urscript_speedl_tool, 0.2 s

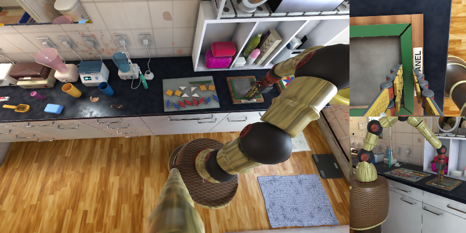R 566 773 456, 0 100 0, 7 0 -100, 21. Camera 813, 0 93 36, 100 0 0

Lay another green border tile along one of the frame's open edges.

speedl(in_tool([0.000, 0.000, 0.000, 0.00, 0.00, 0.00]), a=5)
rq_move(186)
